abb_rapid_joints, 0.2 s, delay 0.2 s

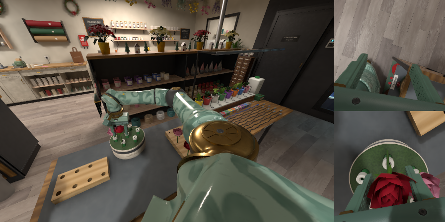R joints 82 60 -81 86 -127 104 50, 498 -387 185, 2 4 -100, 83 56 4, 52. L joints -21 147 35 132 -94 80 106, 362 256 332, 18 30 -94, 85 -52 0, 71. Torso joints 409. Base. Head -66 32. Camera 78 -81 618, 35 -77 -54, -91 -41 0
T_ROB_R: MoveAbsJ [81.8,59.8,-81.0,86.3,-126.7,103.6,49.7], vmax, fine, tool0;
T_ROB_R: g_MoveTo 52.3;
T_ROB_L: MoveAbsJ [-21.4,147.0,34.8,132.2,-93.9,79.9,105.7], vmax, fine, tool0;
T_ROB_L: g_MoveTo 70.9;
Set_torso [409.2];
Set_base [0.0,0.0,0.0];
Set_head [-65.5,32.4];

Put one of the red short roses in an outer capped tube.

T_ROB_R: MoveAbsJ [78.6,59.3,-80.9,85.6,-126.5,100.0,51.1], vmax, fine, tool0;
T_ROB_R: g_MoveTo 49.7;
T_ROB_L: MoveAbsJ [-21.4,147.1,34.9,131.9,-93.8,80.0,105.4], vmax, fine, tool0;
Set_head [-65.5,32.5];
